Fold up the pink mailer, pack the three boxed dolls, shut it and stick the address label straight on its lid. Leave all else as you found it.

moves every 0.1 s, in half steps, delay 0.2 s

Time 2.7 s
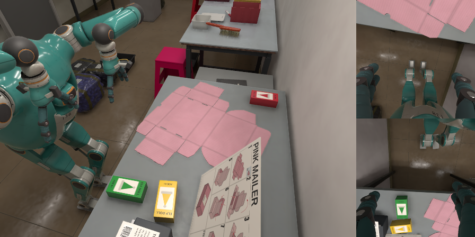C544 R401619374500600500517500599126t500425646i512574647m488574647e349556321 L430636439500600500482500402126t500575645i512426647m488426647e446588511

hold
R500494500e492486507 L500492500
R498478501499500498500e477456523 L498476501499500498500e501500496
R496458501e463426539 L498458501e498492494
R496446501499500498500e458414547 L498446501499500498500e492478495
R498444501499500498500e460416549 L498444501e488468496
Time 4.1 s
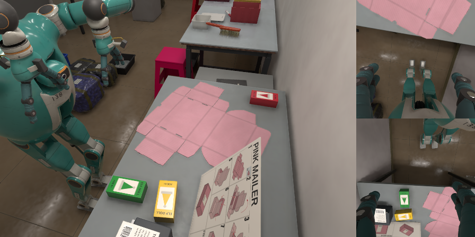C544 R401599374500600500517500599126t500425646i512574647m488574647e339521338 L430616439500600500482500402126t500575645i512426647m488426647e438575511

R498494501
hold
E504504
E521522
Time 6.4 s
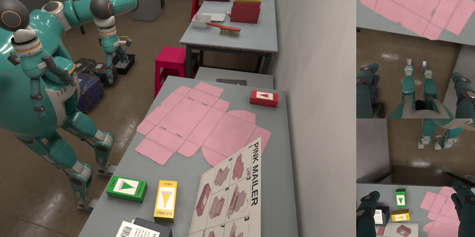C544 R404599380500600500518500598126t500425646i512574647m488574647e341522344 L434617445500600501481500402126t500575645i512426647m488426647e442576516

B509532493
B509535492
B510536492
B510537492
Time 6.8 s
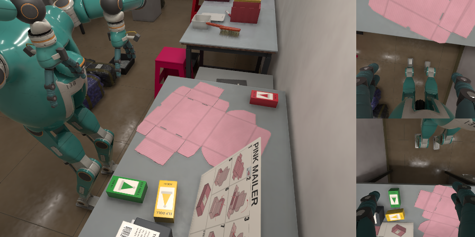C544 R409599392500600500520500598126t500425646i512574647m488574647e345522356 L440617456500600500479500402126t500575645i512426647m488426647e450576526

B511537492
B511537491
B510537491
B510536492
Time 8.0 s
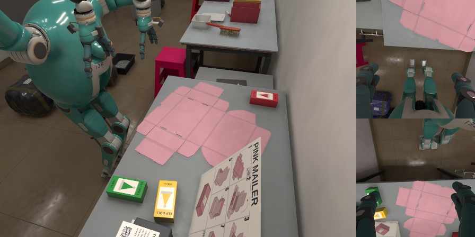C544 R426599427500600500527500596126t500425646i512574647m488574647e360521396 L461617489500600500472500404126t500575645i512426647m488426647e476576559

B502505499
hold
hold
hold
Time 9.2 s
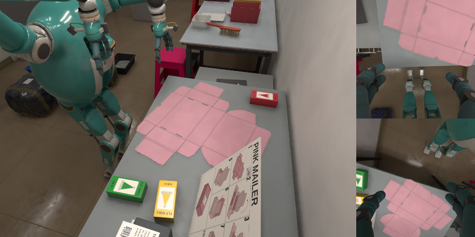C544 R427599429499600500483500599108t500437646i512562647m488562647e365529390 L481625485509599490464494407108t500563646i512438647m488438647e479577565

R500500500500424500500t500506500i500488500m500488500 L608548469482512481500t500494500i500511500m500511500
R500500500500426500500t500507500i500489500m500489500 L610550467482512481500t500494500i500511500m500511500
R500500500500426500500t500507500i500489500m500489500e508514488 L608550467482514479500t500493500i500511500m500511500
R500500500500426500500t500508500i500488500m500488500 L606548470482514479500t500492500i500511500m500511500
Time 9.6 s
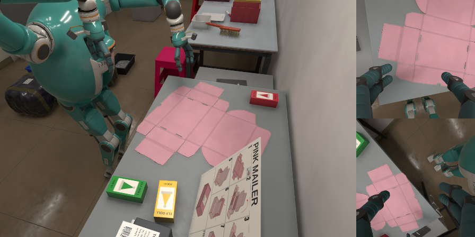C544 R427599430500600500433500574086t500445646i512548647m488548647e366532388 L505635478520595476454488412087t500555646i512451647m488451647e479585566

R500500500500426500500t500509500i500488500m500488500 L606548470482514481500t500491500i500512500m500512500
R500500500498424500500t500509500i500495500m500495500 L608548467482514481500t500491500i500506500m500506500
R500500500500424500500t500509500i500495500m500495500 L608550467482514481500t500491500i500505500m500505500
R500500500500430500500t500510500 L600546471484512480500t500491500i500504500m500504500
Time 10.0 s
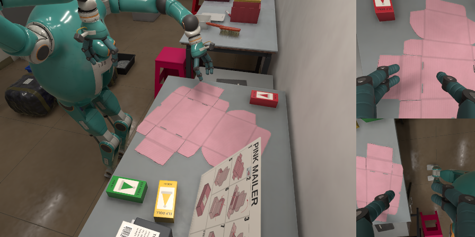C544 R427599430500600500404500527063t500455646i512535647m488535647e368534386 L528646471529588462444484419064t500546646i512465647m488465647e479594562

R500500500500458500500t500502499 L562530483490506488500t500500499i500502499m500502499
R500500500500484500500t500510498i500490498m500490498 L523510494495502493500t500493499i500508499m500508499
Rt500503500i500499500m500499500 Lt500496500i500501500m500501500
Rt500510499i500493499m500493499 L500500500t500495500
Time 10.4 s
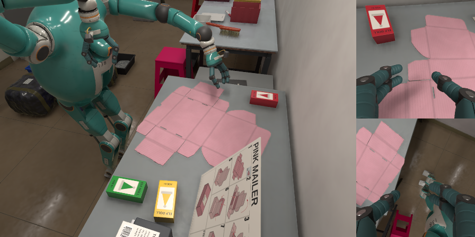C544 R427599429500600500401500486051t500463645i512531647m488531647e368535385 L545653466535581452436482425053t500539646i512469646m488469646e478602552

Rt500501501i500503501m500503501 Lt500496500i500501500m500501500
Lt500498500i500499500m500499500
L500500498
Ri500502500m500502500 L499500496
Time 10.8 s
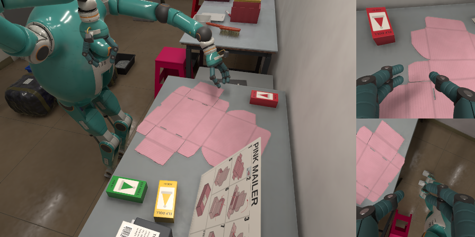C544 R427599430500600500401500486040t500470645i512527646m488527646e368536385 L546653466536580451436483425044t500532646i512471647m488471647e478602552

hold
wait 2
R500500498
R503500493500500498500
R511498482499502494500
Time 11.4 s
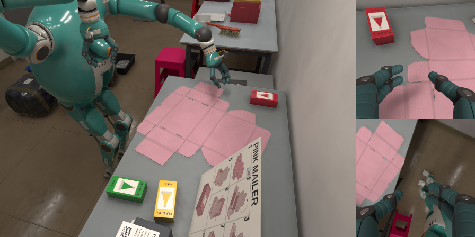C544 R427599430500600500401500486044t500469646i512530647m488530647e368536385 L545653465536580451436483425045t500532646i512470647m488470647e478602551

R517496469500502490500
R522494454500502486500
R526492439499502482500e470522479
R530494428497502480500e464522480
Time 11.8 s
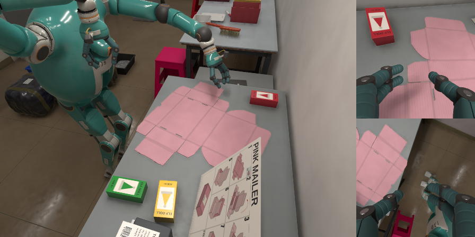C544 R430599425505600500401505487044t500469646i512530647m488530647e365539381 L546653465536580451436483425045t500532646i512470647m488470647e478602551

R532496415496502478500e463530476
R532500405496500476500e462544470
R531504397494500475500e462552468
R530514393492500477500e468560467
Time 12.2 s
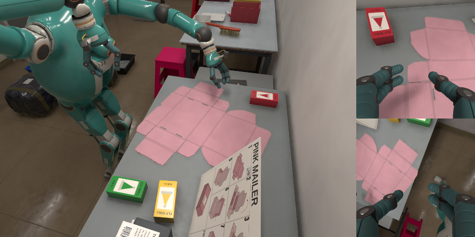C544 R437597408520598498403520488044t500469646i512530647m488530647e357546376 L546653465536580451436483425045t500532646i512470647m488470647e477602551

R528524394490498479500
R529536396490496479500e480576467
R532552401489492482500e488586468
R536562415487488486500e503592469
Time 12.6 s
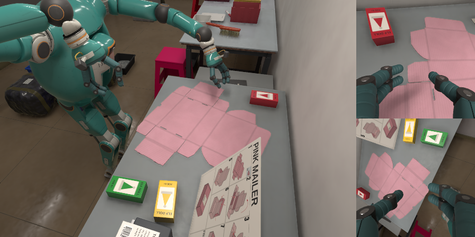C544 R444601385537593494408536485044t500469646i512530647m488530647e351560369 L546653465536580451436483425045t500532646i512470647m488470647e477602551

R543572430486486490500e516592473
R548580449485482493500e525584479
R555588466483478493500e536584486 Le502500500
R562590485481474495500e545584492
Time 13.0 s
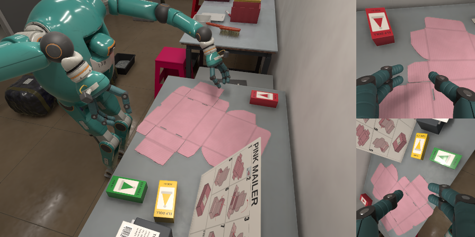C544 R452613369546588491413542474044t500469646i512530647m488530647e352575364 L546653465536580451436483425045t500532646i512470647m488470647e477602551

R567580503479470496500e555572499
R570586520478468500500e563570503
R573574534478468500500e564560507
R570562543477468498500e563548512
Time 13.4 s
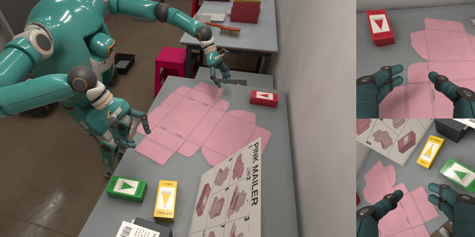C544 R465632365551585489422541452044t500469646i512530647m488530647e362593362 L546653465536580451436483425045t500532646i512470647m488470647e477601551

R565554550477466498500e561540514
R559544551478468500500e560532516
R554536552480472499500e554526517
R546526545482476499500e543518515
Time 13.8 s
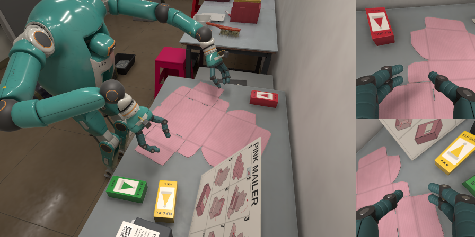C544 R483647376555583488440529426044t500469646i512530647m488530647e380606366 L545653465536580451436483425045t500532646i512470647m488470647e478602551

R535522541486480498500e537514512
R526514532489484498500e526510510
R518508519494490499500e515506507
R507502507
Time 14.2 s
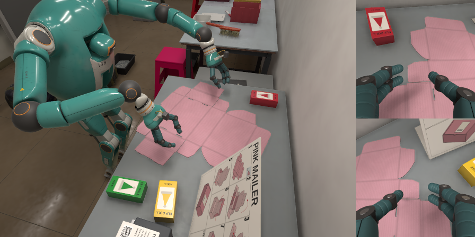C544 R491652385557581487452520414044t500469646i512530647m488530647e387609368 L545653465535580451436483425045t500532646i512470647m488470647e478602551

hold
R500502500500500500500
hold
hold
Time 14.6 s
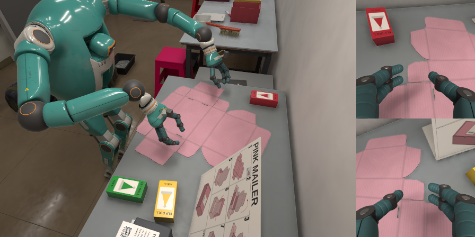C544 R493653387558580487456518412044t500469646i512530647m488530647e389609369 L546653465536580451436483425045t500532646i512470647m488470647e477602551

E492500
E469500
E443500
E429500
E438500
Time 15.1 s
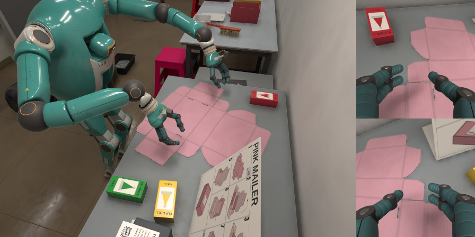C544 R494653387558580487457518412044t500469646i512530647m488530647e389609369 L545653465536580451436483425045t500532646i512470647m488470647e478602551

hold
hold
hold
hold
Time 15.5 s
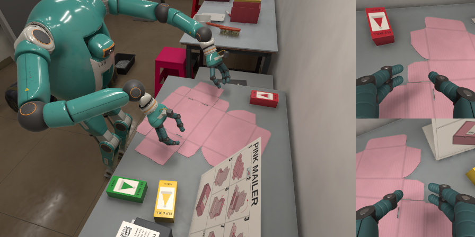C544 R494653387558580487457518412044t500469646i512530647m488530647e389609369 L545653465536580451436483425045t500532646i512470647m488470647e478602551

hold
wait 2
R504528503 L499528494
R508556502 L499554489501502502500
R508570502 L498568488
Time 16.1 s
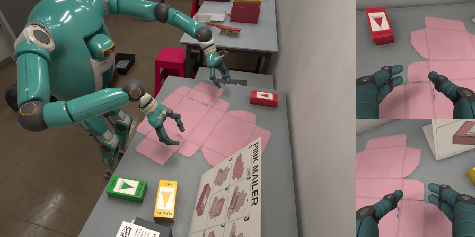C544 R494653387558580487456518412044t500469646i512530647m488530647e389609369 L546653465536580451436483425045t500532646i512470647m488470647e478602551

R507560501 L502558490
R503552501 L501554497
R500544500 L500544500
R500532500 L500532500
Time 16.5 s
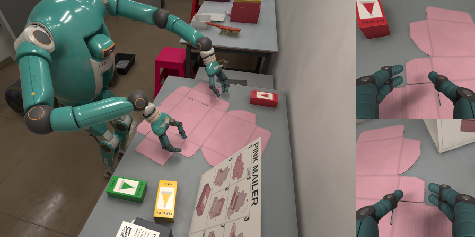C544 R495666388558580487456518412044t500469646i512530647m488530647e390616372 L545666463534580451436482425045t500532646i512470647m488470647e476608546

R498526501 L500526500
R500514500
hold
R500508500500500500500m500502501 L500506500
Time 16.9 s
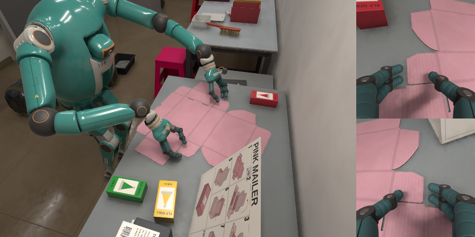C544 R495673388559580487457518412044t500469646i512530647m488530646e390619373 L546673463535580451436482425045t500532646i512470647m488470646e474612543

Lm500499501
hold
R501508502m500503501 L497506499m500498501
R501510506 L494506497
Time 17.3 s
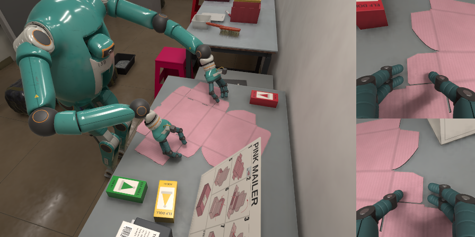C544 R495673388559580486457517412044t500469646i512530647m488529646e390620373 L545673463535580451436483425044t500532646i512470647m488471646e474612543

R500510513504500503500 L488508495m500498501
R490512519504498503500m500503502 L473508501499498503500
R476512524505496504500 L454508511500496504500
R460512523506492506500 L435510523501492506500
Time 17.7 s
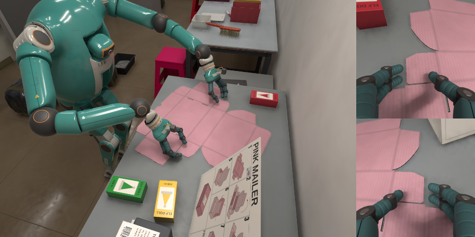C544 R496673389559580487457517411045t500469646i512530647m488532646e390620373 L544673462535580451436483425046t500532646i512470647m488468647e474612546

R450512522507490505500 L422510533502490508500
R448512521507490505500m500503501 L419510534503490510500
R451512519508490507500 L420510533501490511500
R455512517506490508500 L426510531501490511500
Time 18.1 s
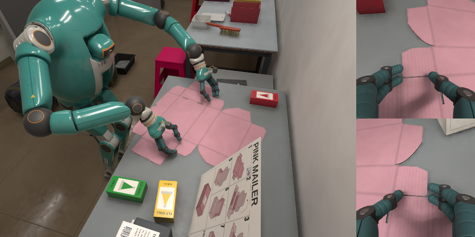C544 R488673393558581492462518409044t500469646i512530647m488529646e384618370 L531673467536581455440483422045t500532646i512470647m488469647e475611560

R459512517506490508500 L428512531501490511500
R461510516506490508500 L432512530501490511500m500500501
R466510516506490508500m500504502 L435512528503488510500
R470510516506490508500 L440510528503488510500
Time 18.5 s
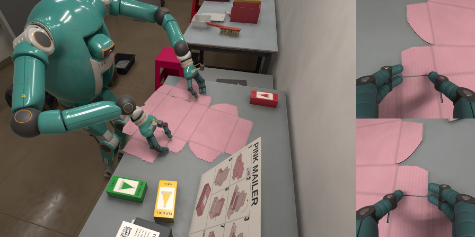C544 R479673397555584498469519407044t500469646i512530647m488529646e378614368 L516673474536584458447481417045t500532646i512470647m488470646e474612570

R474510514506490508500 L443510526501488511500
R478512514506490508500m500504501 L450510525500488509500
R484512513506490508500 L453510523500490509500
R490512510506490506500 L463510520500492509500m500497501
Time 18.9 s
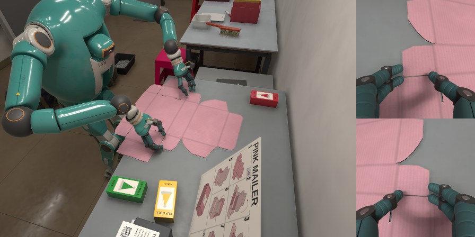C544 R474673399551586504475520405044t500469646i512530647m488530647e376612367 L505673479535586462454481414044t500532646i512470647m488471646e473613574

R493512508506492506500 L474510514500492509500m500496501
R495512507506494506500 L479510511501492506500
R498510505506496506500m500501501 L483508511500494504500m500494501
R503500501m500500501 L496496509500496504500m500493501
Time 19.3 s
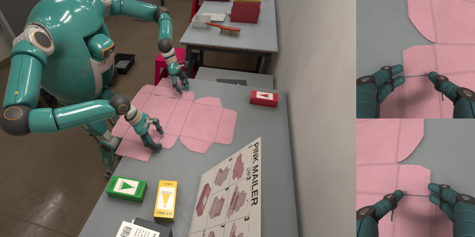C544 R473673401548587509481521404045t500469646i512530647m488533647e376611366 L498673483533587465460479411043t500532646i512470647m488473646e472614578

R505484497m500499501 L506478508m500492501
R506458494 L510456506m500493501
R503444496m500498500 L505444502m500501500
R500464500m500498499 L500464500
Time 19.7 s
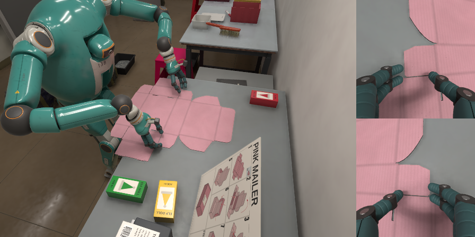C544 R473672401545588511482522404046t500469646i512530647m488533648e378610366 L497671485532588466463479410046t500532646i512470647m488468647e472613579

hold
R500502500
L500502500m500501500
hold
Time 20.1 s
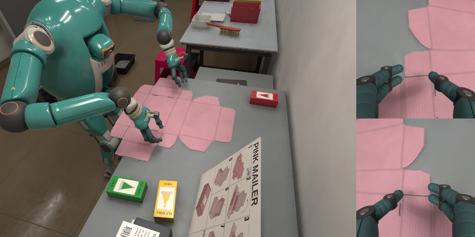C544 R474664401546588512482522404044t500469646i512530647m488531647e378606365 L497664485532588466463479410046t500532646i512470647m488468647e473608579

hold
hold
R500504500 L501504502
hold
hold
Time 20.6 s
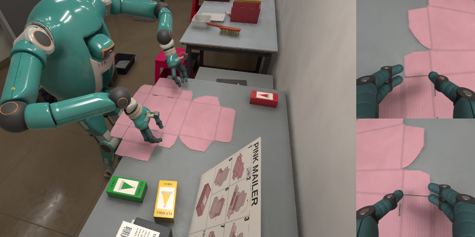C544 R474664400546588512482522404044t500469646i512530647m488530647e378606365 L498664485532588466463479410045t500532646i512470647m488469647e473608579

hold
B496500500
B484501499
L496500500 B471502499
R490496503 B466502499
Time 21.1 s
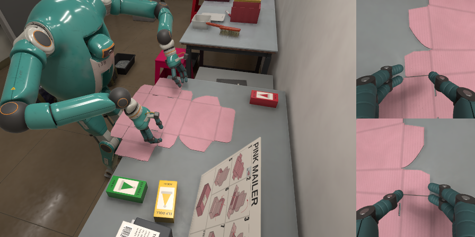C544 R472665401545588512482522404044t500469646i512530647m488530647e375606366 L496664486532588466463479410045t500532646i512470647m488469647e471608580

B472501499
hold
hold
hold
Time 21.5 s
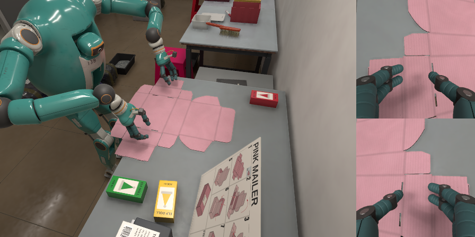C544 R459663405546588511482522404044t500469646i512530647m488530647e365606370 L483663490533588466462479410045t500532646i512470647m488469647e461608584

hold
hold
hold
hold
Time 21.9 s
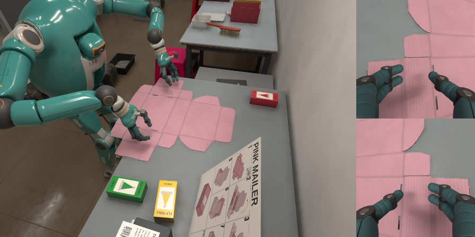C544 R461664404546588512482522404044t500469646i512530647m488530647e365606370 L485664489532588466463479410045t500532646i512470647m488469647e461609583

hold
hold
hold
R525500480522492504500 L459500479498502508500
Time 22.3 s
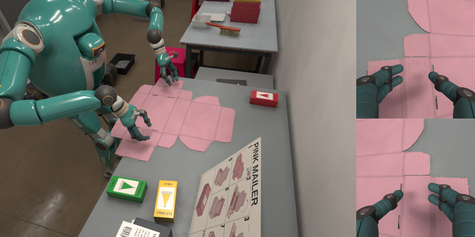C544 R461664404546588512482522404044t500469646i512530647m488530647e364606370 L485664489532588466463479410045t500532646i512470647m488469647e461609583

R553498460543486508500 L420500457494502514500
R561494453549486507500 L410502451493502517500
R552496461544486506500 L418502458495502516500
R545502469539488504500 L416500459495502516500
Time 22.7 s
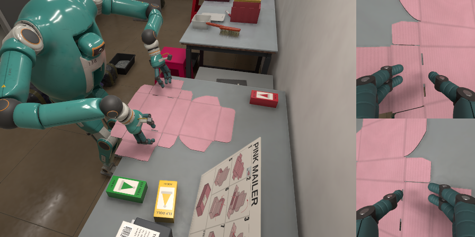C544 R469664398539584537487544411044t500469646i512530647m488530647e371609372 L471664482524589462464473411045t500532646i512470647m488469647e461612579

R536512478530492502500 L408500452493504517500
R525526487522494502500 L402502448494504519500
R512536496 L403502450494504519500
R505536502 L415510457495502516500
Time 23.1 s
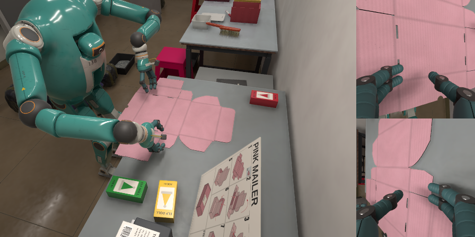C544 R477665394534574557492563423044t500469646i512530647m488530647e383614378 L454664473514590459465465413045t500532646i512470647m488469647e461616572

R500522500 L447528474496502509500
L475542488498502505500
L491542496499500503500
L497536499
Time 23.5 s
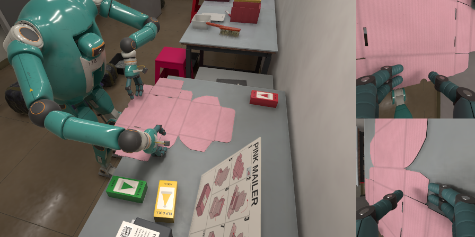C544 R478670394533573559493565424044t500469646i512530647m488530647e387617381 L439669465504590456467460415045t500532646i512470647m488469647e458624562

L501532502
R501500506 L500528500
R506500520
R510500531
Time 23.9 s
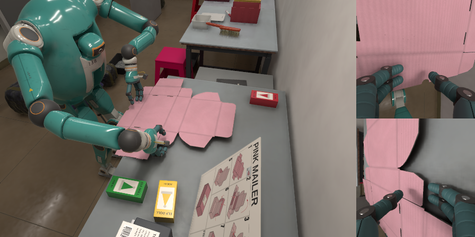C544 R478670395534574559492564424044t500469646i512530647m488530647e387617381 L438676465504590456468459414045t500532646i512470646m488470647e456628563

R511500537
R510500531 L500494500
R504500516 L500476500i500498501
L505462497498498501500
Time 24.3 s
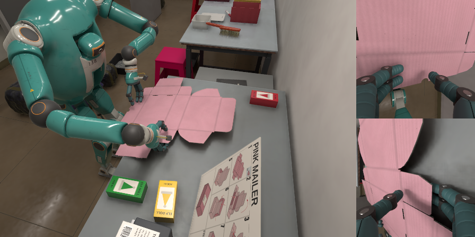C544 R480671402533574559492564424044t500469646i512530647m488530647e387618381 L438676465504590456468459414045t500532646i512470646m488470647e456628563

L517458493496492502500i500499500
L533466485496480505500
L562480471490462507500i500501500
L586492461488446511500e497506481
